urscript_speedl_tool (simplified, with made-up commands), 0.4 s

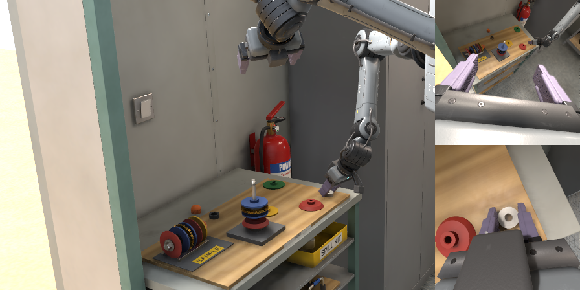R 319 804 1945, -39 77 50, 79 0 61, 35. L 86 222 1244, -7 54 84, 99 -9 14, 94. Base. Camera 835, -2 30 95, 100 7 0

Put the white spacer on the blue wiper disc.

right: speedl(in_tool([0.010, 0.000, -0.011, 0.01, 0.00, -0.02]), a=5)
right: rq_move(255)
left: speedl(in_tool([0.000, 0.000, 0.000, 0.00, 0.00, 0.00]), a=5)
left: rq_move(0)
set_base([0.000, 0.000, 0.000])
